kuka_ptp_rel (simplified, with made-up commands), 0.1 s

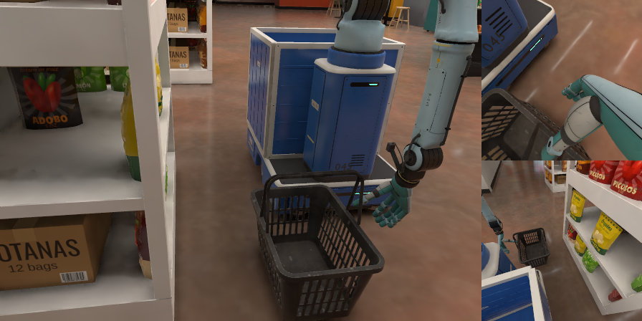R joints 1 52 46 81 -10 21 -85, 635 -60 253, -21 -64 -74, -26 76 -59, 114, tips 18 -13 147, 25 124 148, 5 125 149, -15 125 145, -33 123 122. Camera 1485 -627 892, -88 15 -46, 16 99 3

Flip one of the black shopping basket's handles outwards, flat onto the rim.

PTP_REL {A1 0.06, A2 0.14, A3 -1.10, A4 -0.78, A5 0.70, A6 1.70, A7 -0.82}
